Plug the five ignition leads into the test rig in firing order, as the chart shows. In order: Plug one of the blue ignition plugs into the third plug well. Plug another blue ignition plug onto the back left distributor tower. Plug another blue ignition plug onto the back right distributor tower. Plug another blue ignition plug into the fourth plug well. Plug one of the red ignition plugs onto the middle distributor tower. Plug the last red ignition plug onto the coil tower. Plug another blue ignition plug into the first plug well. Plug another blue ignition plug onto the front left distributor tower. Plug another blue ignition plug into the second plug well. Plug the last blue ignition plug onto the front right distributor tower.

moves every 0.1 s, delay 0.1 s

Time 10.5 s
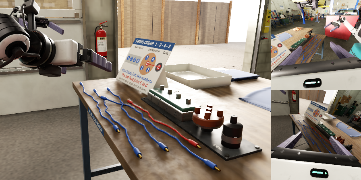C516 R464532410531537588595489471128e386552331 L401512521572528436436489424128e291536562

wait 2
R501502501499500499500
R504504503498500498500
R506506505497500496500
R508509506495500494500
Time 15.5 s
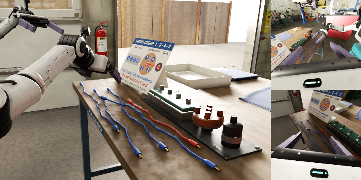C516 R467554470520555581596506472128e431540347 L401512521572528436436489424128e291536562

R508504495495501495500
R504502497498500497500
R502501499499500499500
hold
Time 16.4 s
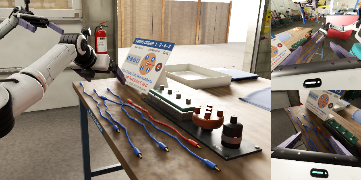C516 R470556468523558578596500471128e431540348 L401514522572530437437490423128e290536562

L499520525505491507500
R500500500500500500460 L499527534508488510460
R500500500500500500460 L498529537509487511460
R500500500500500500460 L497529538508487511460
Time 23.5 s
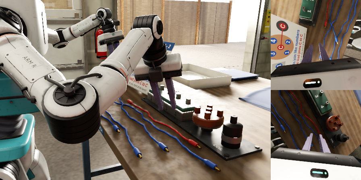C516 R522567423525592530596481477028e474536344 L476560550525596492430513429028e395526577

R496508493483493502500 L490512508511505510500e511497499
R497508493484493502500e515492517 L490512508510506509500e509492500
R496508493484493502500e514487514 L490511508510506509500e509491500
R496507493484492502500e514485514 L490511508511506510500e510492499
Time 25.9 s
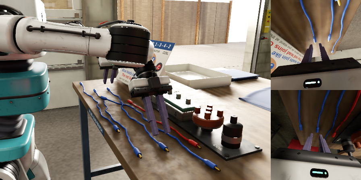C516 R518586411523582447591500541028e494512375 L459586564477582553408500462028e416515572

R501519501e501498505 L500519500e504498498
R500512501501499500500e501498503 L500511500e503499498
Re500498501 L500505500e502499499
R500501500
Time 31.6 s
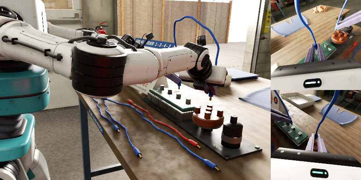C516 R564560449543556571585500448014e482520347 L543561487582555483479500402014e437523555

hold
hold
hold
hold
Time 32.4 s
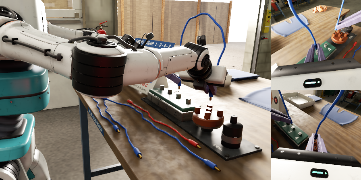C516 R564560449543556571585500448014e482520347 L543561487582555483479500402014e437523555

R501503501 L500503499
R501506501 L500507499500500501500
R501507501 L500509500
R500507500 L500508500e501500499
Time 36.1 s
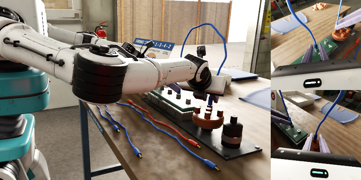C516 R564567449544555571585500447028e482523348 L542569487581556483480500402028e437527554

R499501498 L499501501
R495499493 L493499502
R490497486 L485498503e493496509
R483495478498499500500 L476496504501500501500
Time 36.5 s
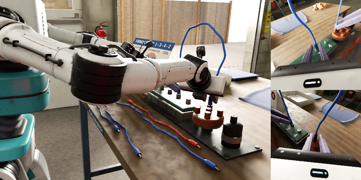C516 R563567447544556571585500447028e480522345 L540569488581556483480500402028e435527556

R477494473495497500500 L469494503502501503500
R471493476490495500500 L464493500503502508500
R468494480485493501500 L461494496505503513500
R470495482483491501500 L461496496507504515500
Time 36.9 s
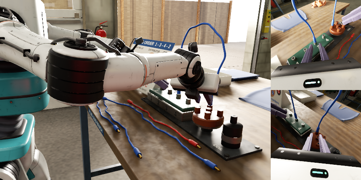C516 R552564437540563566588494452028e474517336 L526566488576563484478502403028e431522561

R475497482482491501500 L464497497507504516500e505474501
R481501482482491501500e501486499 L467500501507503516500
R487503483483491501500 L469502505507503516500
R494505483483491501500 L472505508507504517500
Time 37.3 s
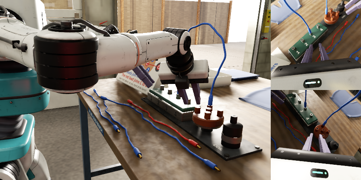C516 R542564428532579552593484467028e474511335 L511566488559580488472506404028e433512561

R498508482482492501500 L474507511507504517500
R501509481482492501500 L475508514507504516500
R502509481483492501500 L475508515507504515500
R503509481483492500500 L476508516507503515500
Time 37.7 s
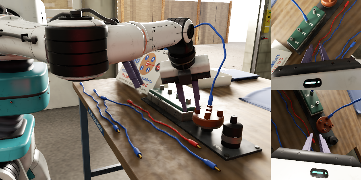C516 R541567420525591533596479484028e478509340 L499569494538592494464509407028e433508561

R504509481483492500500 L476508516507503516500
R503509481483492501500 L476508516507504516500
R503508481483492501500 L476508517507504516500
R504508480482492500500 L476507517507503515500
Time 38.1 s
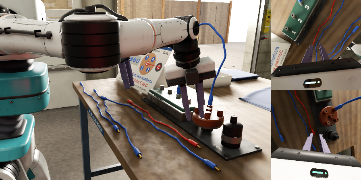C516 R542571412522597512598478502028e482508345 L488572501515599503457509410028e434507560

R504507480483492500500 L476507517507503515500
R504507481483492500500 L476507516507503516500
R504507481483492500500 L476506516507503516500
R504507480483492501500 L476505517507504515500
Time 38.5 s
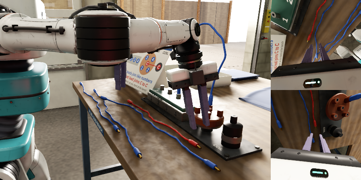C516 R544574403521597489596481519028e486507351 L478575508492599513451507413028e436507558

R504507481483492501500e504500507 L476506517507504515500e505494495
R504506481483492500500e506497512 L476506516507503515500e506489493
R504506481482492500500 L477505516507503515500e506488493
R505505481482492500500 L477504517507504515500e506491493
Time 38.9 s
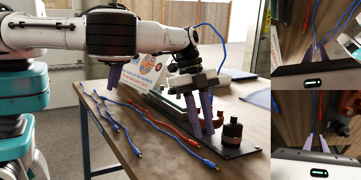C516 R546577394523592467593489535028e488506356 L467578516471593524445504417028e439503556

R505505482484492501500 L478503517507504515500e508492490
R503504486488494500500 L483503513505502512500e507493491
R502502491492496500500 L489502508503501507500e504497495
R501500496496498500500 L495501504502501503500e502497497
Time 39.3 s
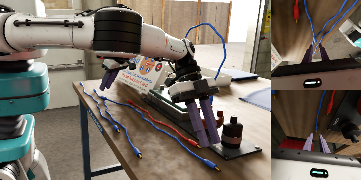C516 R548579388527583451589499546028e490506359 L459579522455583533441500420028e441500553

R500501499 L498501501
L501499499500500500500
R500500500500500500500
R500502500 L500503500
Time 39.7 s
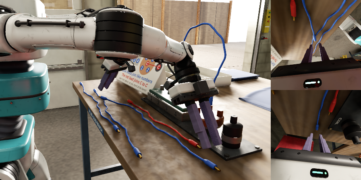C516 R548579387527582450588500547028e490507360 L458579522454582535440500420028e441500552

R501513500500498500500 L500513500497499497500e496499505
R501525501500497500500 L500523500495499494500e493497508
R501529501500497500500 L500524500496499494500e495502506
R501526500 L500522500
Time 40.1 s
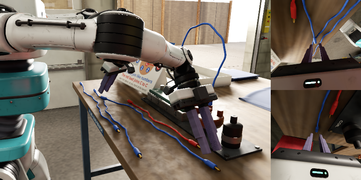C516 R548587387529582450587500550028e490510360 L458586523458586530441500419028e439500554

R501518500 L500516500
R500511501 L500509500
R500505501 L500504500
hold
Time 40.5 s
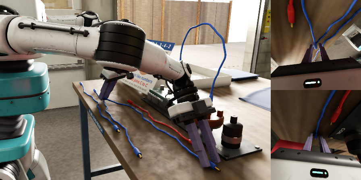C516 R548593387529582450586500550028e490513362 L458592523459586529441500419028e440503554

hold
hold
R499502500500499500472 L501499500500500500472
L501498500
hold
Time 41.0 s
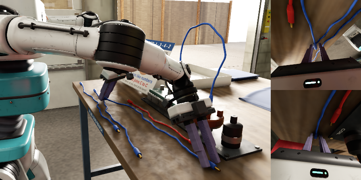C516 R548593387530581450586500551028e490513361 L458592523459586529441500419028e440503554

hold
hold
hold
R501502500
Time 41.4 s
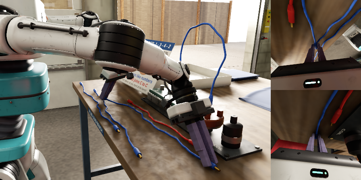C516 R548593387530582450586500551013e490513361 L458591523459587529441500419014e440502554

L500500500
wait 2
R501492500503502501500 L502491500498500498500
R502480500506504503500 L504480499496500495500
R503466500508505504500 L506469498494499492500
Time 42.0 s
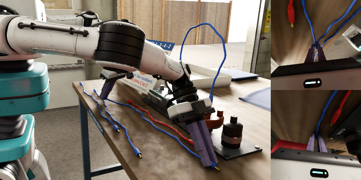C516 R549591387528583452587500549013e490511360 L459589522462588528441500419014e437500557

R503458501511507505500 L507463497493498490500
R503459502513509506500 L511464496492498488500
R504466504514510506500 L514469494491499487500
R504475505514510505500 L516476493491499487500
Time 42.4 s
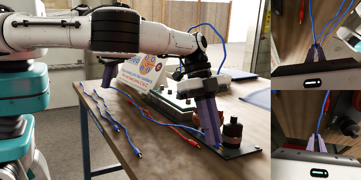C516 R550574388516593465592499539013e488504356 L463574521477596517443500418014e427492564

R504481505514510504500 L517481492491498487500
R504483506514510503500 L518484492491498487500
R505484506515511503500 L518485491491498487500e482496510
R504485506515511503500 L517485490491499487500
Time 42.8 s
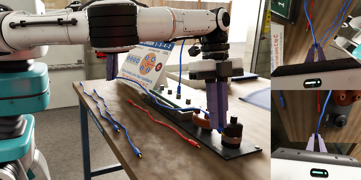C516 R552565391506599485597498524013e488502355 L470565517496600503445500417014e419490569

R503485506515511502500 L518485489491499486500
R502484506515511501500 L518485488491498486500
R502484506515510501500 L518485488492498486500
R501485506515510501500 L517485486492499487500
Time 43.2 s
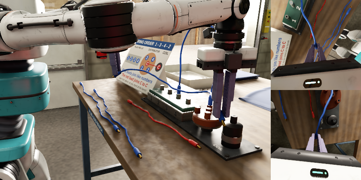C516 R553558393503600507600497506013e486502352 L478558512517598490447500415014e412491572

R500486507515511500500 L517485484491499487500
R499485507515511499500 L517486484491498486500
R498485507515511499500 L517486483492498486500
R498486508514511499500 L519486481492498487500
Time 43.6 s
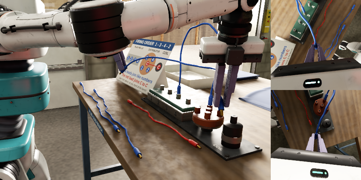C516 R553551396506595529599497489013e482503344 L486552506537590479449500414014e408493574

R499487511514511498500 L522487479492499487500
R502488515515511497500 L528489477492499486500e508502497
R505490519514511497500 L534492475493498486500
R508495525513511497500 L542496474494498488500
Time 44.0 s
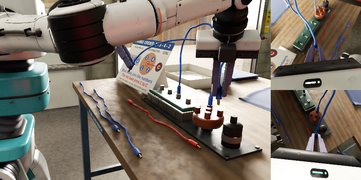C516 R553546402516587547596498471013e477505338 L497547496555578470451500413014e412494573

R510499530511510497500 L547499474494499489500
R512501532509508497500 L549502475495499491500
R513503532507507497500 L549505476496499492500e535510478
R514505532506507497500 L550507477497498493500e534511476
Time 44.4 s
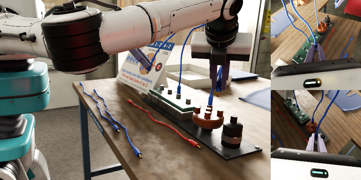C516 R558545415527578556591500458013e478508339 L517547484566567465453500412014e427499565

R514506532506506497500 L549508478497498493500e533513473
R514508532507505496500e508503510 L547510479496499493500
R514512529508505495500e505506508 L545514481496499491500e513511487
R513520525510504494500e501506503 L538522487495499488500e514540484
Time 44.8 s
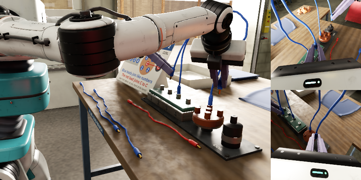C516 R564549429536571561587500450013e481511343 L538551474572558462454499411014e440504554

R512528519512502493500e498523501 L529528492494499487500e504561490
R509524512510501494500 L518526498494499488500e497553494
R505518506507500496500 L510518500496500491500
R502507502504500497500 L504509501
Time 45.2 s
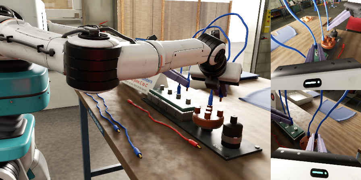C516 R569559436543558569585500447013e480519344 L549561471581541458454500411014e440524551

hold
L500501501500499500500
R500500500499500500500
hold
